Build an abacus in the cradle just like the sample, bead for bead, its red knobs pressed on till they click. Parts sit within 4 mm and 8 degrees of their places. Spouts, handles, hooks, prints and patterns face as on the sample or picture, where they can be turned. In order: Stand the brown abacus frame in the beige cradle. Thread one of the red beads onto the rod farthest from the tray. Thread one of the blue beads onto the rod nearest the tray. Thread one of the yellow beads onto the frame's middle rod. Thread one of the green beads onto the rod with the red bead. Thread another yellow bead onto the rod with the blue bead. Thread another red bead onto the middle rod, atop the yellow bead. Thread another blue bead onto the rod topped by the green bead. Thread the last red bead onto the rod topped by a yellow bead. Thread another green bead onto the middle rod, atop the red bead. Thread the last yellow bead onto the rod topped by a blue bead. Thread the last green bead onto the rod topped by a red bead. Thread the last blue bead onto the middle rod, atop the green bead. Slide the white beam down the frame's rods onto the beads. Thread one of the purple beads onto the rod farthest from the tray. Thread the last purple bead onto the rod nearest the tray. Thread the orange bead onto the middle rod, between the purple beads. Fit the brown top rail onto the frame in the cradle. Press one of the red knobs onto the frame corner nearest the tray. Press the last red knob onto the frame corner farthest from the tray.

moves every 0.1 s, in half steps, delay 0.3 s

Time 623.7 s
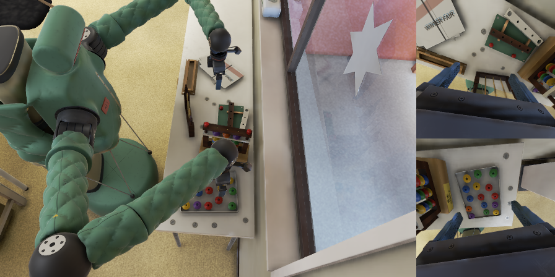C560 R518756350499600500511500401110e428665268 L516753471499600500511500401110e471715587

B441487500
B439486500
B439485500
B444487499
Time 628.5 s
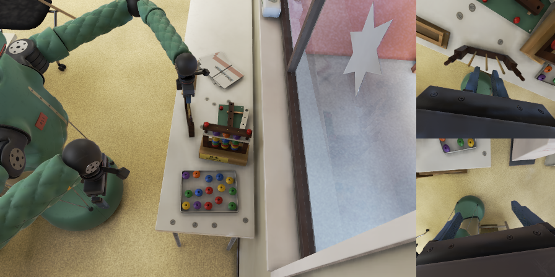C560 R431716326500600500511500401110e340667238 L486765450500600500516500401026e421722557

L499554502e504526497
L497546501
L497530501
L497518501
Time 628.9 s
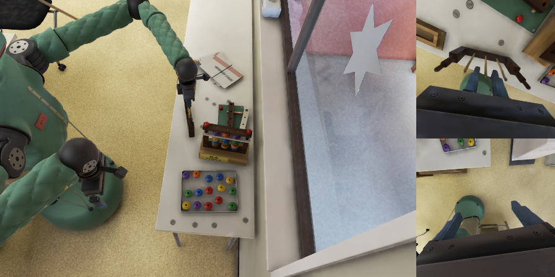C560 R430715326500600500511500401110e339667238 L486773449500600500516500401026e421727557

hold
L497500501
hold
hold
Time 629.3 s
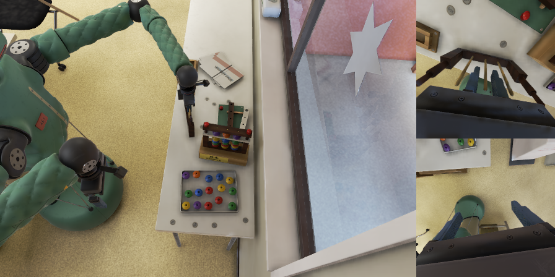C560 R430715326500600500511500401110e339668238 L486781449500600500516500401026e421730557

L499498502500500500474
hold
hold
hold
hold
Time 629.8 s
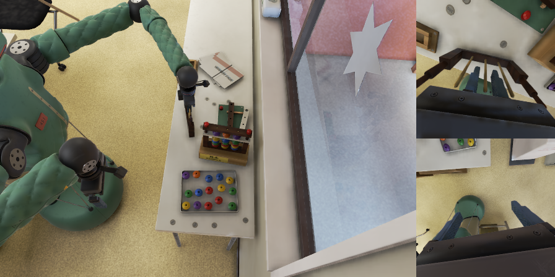C560 R430715326500600500511500401110e339668238 L486782449500600500516500401026e421730557

hold
hold
hold
hold
hold
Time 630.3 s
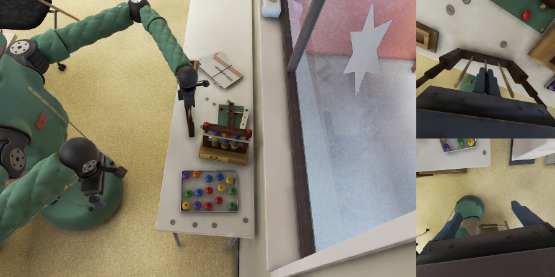C560 R430715326500600500511500401110e339668238 L486782449500600500516500401006e421730557

L497494501
L497484501
L498470504
L497452505
L497438510
L500438531
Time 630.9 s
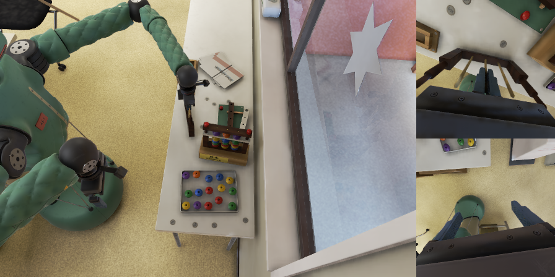C560 R430715326500600500511500401110e339668238 L486780449500600500516500401005e421730557

L498446557499502497500e473476531
L492466588499506493500
L486478609499510488500
L480488624499512488500
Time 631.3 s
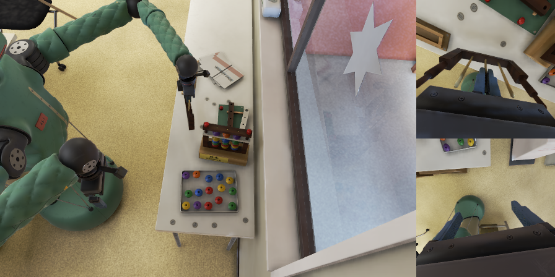C560 R430715326500600500511500401110e339668238 L486768454500600500516500401005e420725559

L479490628498514486500e409508584
L480492624498516486500e409508575
L481492627498514486500e400516575
L482498621498512486500e403520565
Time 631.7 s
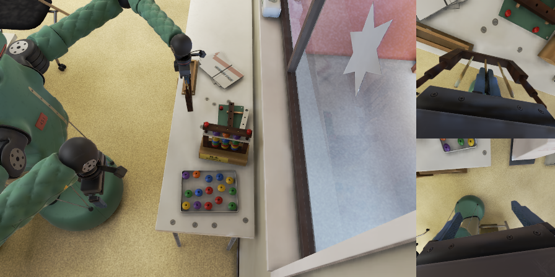C560 R429715327500600500511500401110e339668238 L483765478509600499508498400005e404724576

L483502614499512488500e407516556
L490510600499508493500e426512541
L496518583
L500528554501500498500
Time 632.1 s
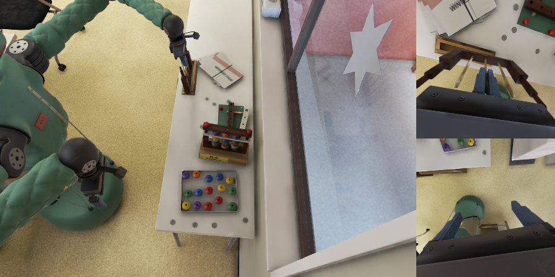C560 R429715326500600500511500401110e339668238 L480764505519598496497496400005e382727593

L500534531
L500528513
L498516504500500500500
hold
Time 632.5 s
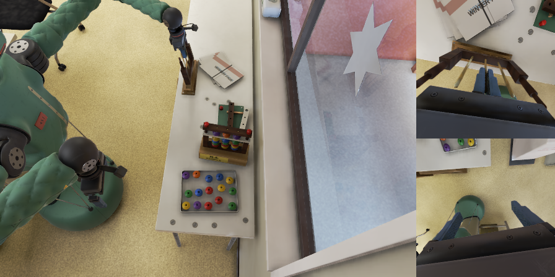C560 R430715327500600500511500401110e339668238 L479770521522597495494496400005e368729600

L498498499
hold
hold
hold
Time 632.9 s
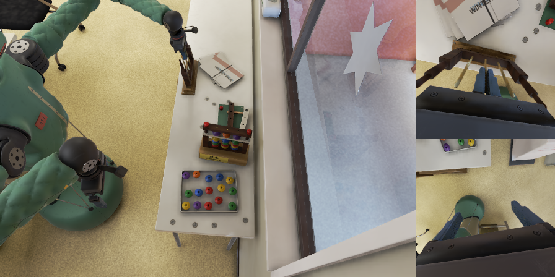C560 R430715327500600500511500401110e339668238 L479774522522598495494496400005e367731600

hold
L498496499
L499496497
hold
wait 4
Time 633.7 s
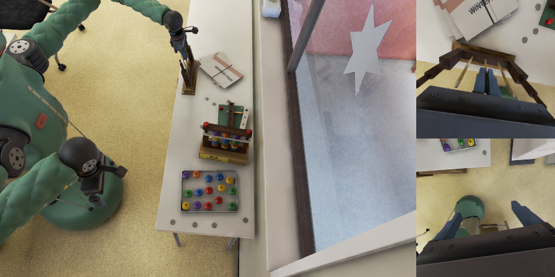C560 R430715327500600500511500401110e339668238 L479774522522598495494496400005e367731600

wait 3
L498502499
L498508499500502500500
L497510501
L497506501
L497502501
hold
L498498504
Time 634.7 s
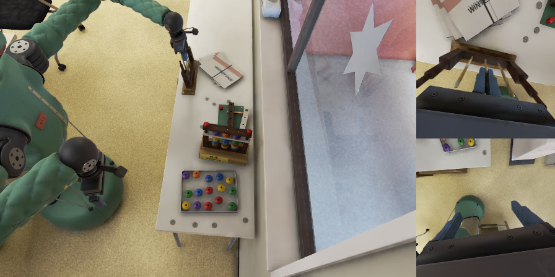C560 R430715327500600500511500401110e339668238 L479775522521598495493496400005e367732600

L498498504
L499500502503500499500
L497502496507498499500
L496500494
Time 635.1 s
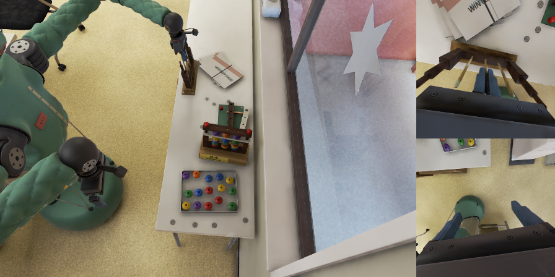C560 R430715327500600500511500401110e339668238 L479776522521598495493496400005e367732600

L496498496503500499500
hold
L494498499500500500500
L498500499500500504500
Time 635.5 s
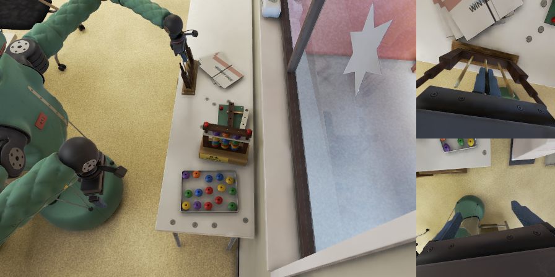C560 R430715326500600500511500401110e339668238 L479777521522598498494499400005e368732600

L505502498501500512500
L514506498502500519500
L520508496502500523500
L521506499502500523500
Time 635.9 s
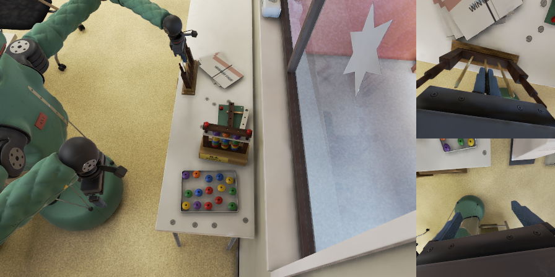C560 R429715327500600500511500401110e339668238 L479777521522598498494500400006e368732600

L519502498502500519500e547492474
L510500498502500510500
hold
L497498501
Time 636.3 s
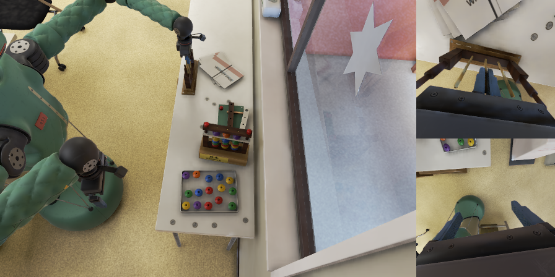C560 R430715327500600500511500401110e339668238 L483780521505600499494500400006e378732595

hold
L499498502500500500536
L500498500
hold
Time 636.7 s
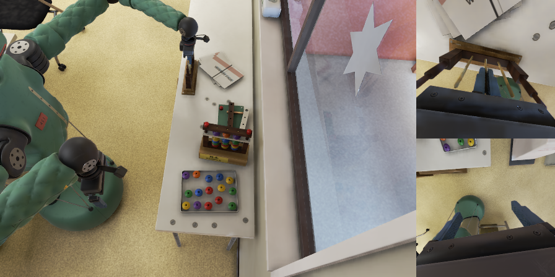C560 R429715327500600500511500401110e339668238 L484780521500600500494500400005e381731593

hold
L497496501
L497484501
L497468501
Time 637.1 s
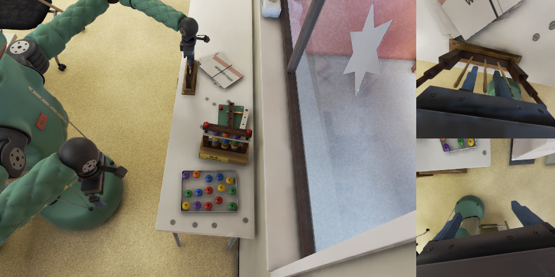C560 R430715326500600500511500401110e339668238 L485780521500600500494500400041e381731593

L498444499
L498422499
L497416496
L496422491e517472488
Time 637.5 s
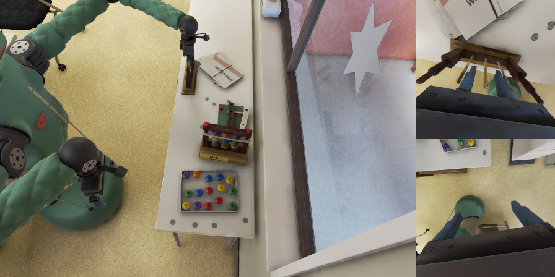C560 R430715327500600500511500401110e339668238 L485777521500600500494500400041e381730593

L493442474e517474488
L488462452
L484482420499500497500
L480494392498498495500
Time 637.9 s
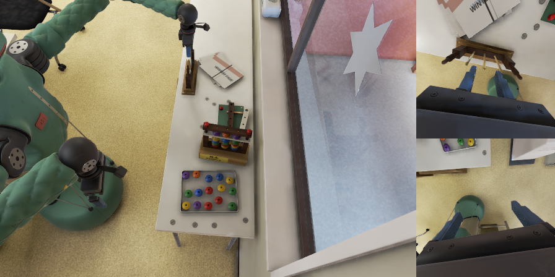C560 R429715326500600500511500401110e339668238 L484760520500600500494500400041e383725592

L480506378500496491500e551498465
L486508377499496488500e557494457
L489508374499494488500e562496453
L494512374500494487500e568500445
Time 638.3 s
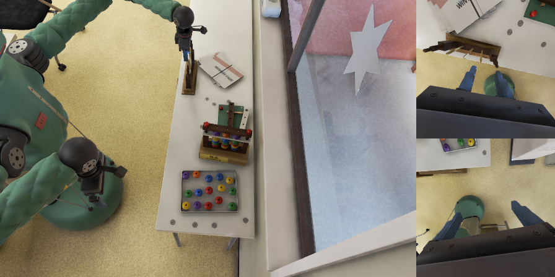C560 R430715326500600500511500401110e339668238 L481756503502600500495500400041e389722588

L500514375498494486500e572502436
L504516372498494486500e577506427
L509518375499494484500e574502423
L512518378499496484500
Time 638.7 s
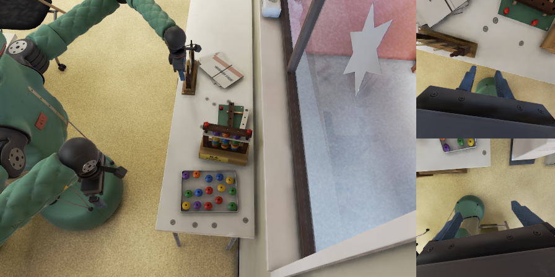C560 R430715326500600500511500401110e339668238 L479758475512599500499501400041e402720578

L517518377499496484500
L519522377501494485500e573504398
L523524382500494487500e567504397
L526522381498494486500e564510391
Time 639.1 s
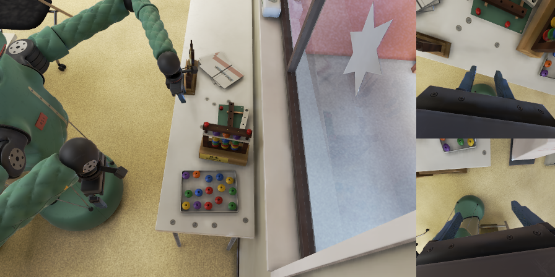C560 R430715326500600500511500401110e339668238 L481763447523597501503500400041e418720561

L531524379499494484500e561510383
L533528385501494485500e554514384
L537528382501496485500e548516381
L541528386501496485500e542516376
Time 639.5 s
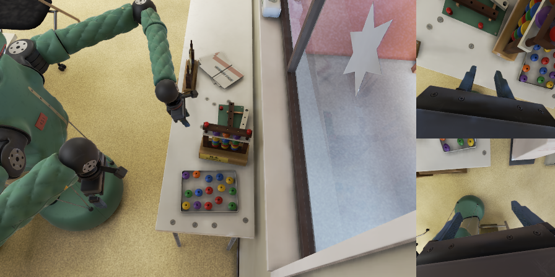C560 R430715326500600500511500401110e339667238 L487769419533594503508500400041e433720538

L546530386502494483500e536520375
L550530391502494483500e529520376
L554532393501496485500e523526373
L558534397501494485500e516528374
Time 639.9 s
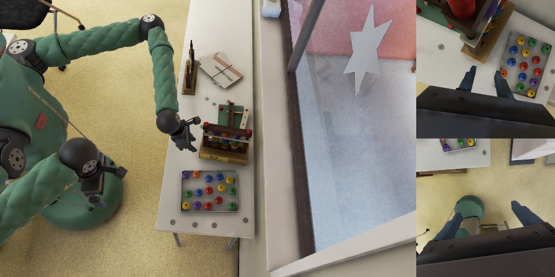C560 R430715326500600500511500401110e339667238 L494775396542591505512500401041e443722513

L561536401502496487500e509528375
L562534408501498489500e504534377
L556532423e498532392
L548534439500498496500
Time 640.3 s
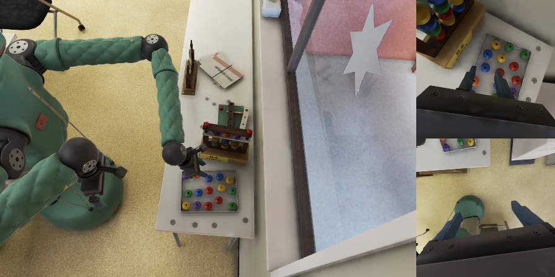C560 R430715326500600500511500401110e339666238 L508784368552585509517500401041e448726485

L537534458
L522534473
L513528488
L504518500
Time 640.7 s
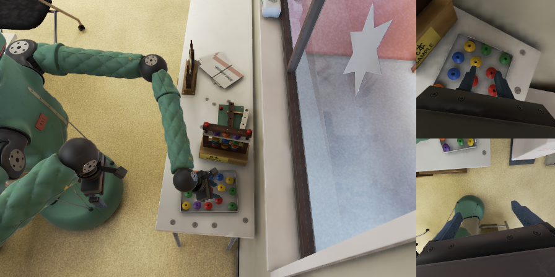C560 R430715326500600500511500401110e339666239 L520792350556582511519500402041e448731463

hold
hold
hold
hold
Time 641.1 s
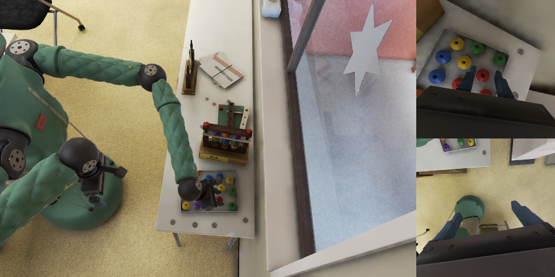C560 R430715326500600500511500401110e339666239 L524799346556582511519500402041e447736457

hold
L497496505
hold
hold
hold
